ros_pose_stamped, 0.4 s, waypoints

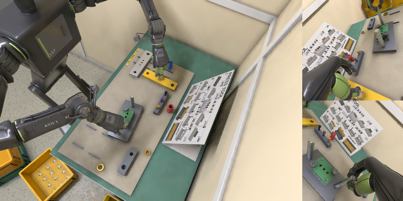R 496 -167 161, 0 2 -100, 94 34 0, 7, tips 15 35 124, 25 59 125, 6 56 124, -10 43 56, -21 42 51. L 511 205 156, -1 0 -100, -70 71 0, 40, tips 15 -19 124, 24 -74 125, 6 -75 125, -10 -40 66, -21 -39 59. Base. Camera 719 -380 972, -16 44 -88, 89 46 7
right_pose: {position: {x: 0.4961, y: -0.1670, z: 0.1613}, orientation: {x: -0.573, y: -0.819, z: -0.007, w: 0.007}}
right_gripper: {position: 0.0067}
right_thumb: {thumb_x: 0.0155, thumb_y: 0.0353, thumb_z: 0.1240}
right_index: {index_x: 0.0248, index_y: 0.0586, index_z: 0.1254}
right_middle: {middle_x: 0.0059, middle_y: 0.0555, middle_z: 0.1244}
right_ring: {ring_x: -0.0099, ring_y: 0.0427, ring_z: 0.0558}
right_little: {little_x: -0.0215, little_y: 0.0418, little_z: 0.0507}
left_pose: {position: {x: 0.5110, y: 0.2048, z: 0.1561}, orientation: {x: 0.380, y: -0.925, z: -0.001, w: 0.002}}
left_gripper: {position: 0.0401}
left_thumb: {thumb_x: 0.0151, thumb_y: -0.0195, thumb_z: 0.1244}
left_index: {index_x: 0.0239, index_y: -0.0744, index_z: 0.1255}
left_middle: {middle_x: 0.0060, middle_y: -0.0747, middle_z: 0.1249}
left_ring: {ring_x: -0.0097, ring_y: -0.0400, ring_z: 0.0656}
left_little: {little_x: -0.0214, little_y: -0.0388, little_z: 0.0594}
base: {forward: 0.0000, left: 0.0000, turn_left: 0.000}

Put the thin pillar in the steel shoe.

right_pose: {position: {x: 0.4954, y: -0.1666, z: 0.1572}, orientation: {x: -0.573, y: -0.819, z: -0.007, w: 0.007}}
right_gripper: {position: 0.0000}
right_thumb: {thumb_x: 0.0172, thumb_y: 0.0482, thumb_z: 0.1199}
right_index: {index_x: 0.0218, index_y: 0.0486, index_z: 0.1224}
right_middle: {middle_x: 0.0059, middle_y: 0.0520, middle_z: 0.1230}
right_ring: {ring_x: -0.0100, ring_y: 0.0429, ring_z: 0.0555}
right_little: {little_x: -0.0212, little_y: 0.0418, little_z: 0.0507}
left_pose: {position: {x: 0.5109, y: 0.2049, z: 0.1562}, orientation: {x: 0.380, y: -0.925, z: -0.001, w: 0.002}}
left_thumb: {thumb_x: 0.0152, thumb_y: -0.0196, thumb_z: 0.1244}
left_index: {index_x: 0.0239, index_y: -0.0742, index_z: 0.1255}
left_middle: {middle_x: 0.0060, middle_y: -0.0745, middle_z: 0.1249}
left_ring: {ring_x: -0.0097, ring_y: -0.0408, ring_z: 0.0649}
left_little: {little_x: -0.0212, little_y: -0.0388, little_z: 0.0590}
